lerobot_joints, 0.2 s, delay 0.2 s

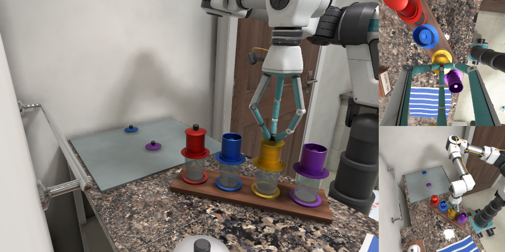R joints 105 34 -100 123 100 -83 -68, 467 -50 1086, 0 0 -100, -91 42 0, 11, tips 0 -13 199, 10 5 199, -11 6 199. Torso joints 447. Base. Camera 942 273 1310, -55 -76 -35, -81 58 1
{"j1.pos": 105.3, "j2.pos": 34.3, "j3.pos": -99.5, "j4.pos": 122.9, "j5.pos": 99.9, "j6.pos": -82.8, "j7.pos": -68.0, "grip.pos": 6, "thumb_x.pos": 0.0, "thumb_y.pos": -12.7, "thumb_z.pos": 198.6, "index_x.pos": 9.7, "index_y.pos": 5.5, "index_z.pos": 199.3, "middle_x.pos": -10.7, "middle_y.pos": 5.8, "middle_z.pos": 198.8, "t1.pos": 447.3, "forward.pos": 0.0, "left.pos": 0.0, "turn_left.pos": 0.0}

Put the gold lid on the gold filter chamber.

{"j1.pos": 105.3, "j2.pos": 34.3, "j3.pos": -99.6, "j4.pos": 122.9, "j5.pos": 99.9, "j6.pos": -82.8, "j7.pos": -68.0, "grip.pos": 14, "thumb_x.pos": 0.0, "thumb_y.pos": -18.6, "thumb_z.pos": 198.7, "index_x.pos": 16.5, "index_y.pos": 9.5, "index_z.pos": 199.5, "middle_x.pos": -16.5, "middle_y.pos": 8.9, "middle_z.pos": 199.0, "t1.pos": 447.3, "forward.pos": 0.0, "left.pos": 0.0, "turn_left.pos": 0.0}
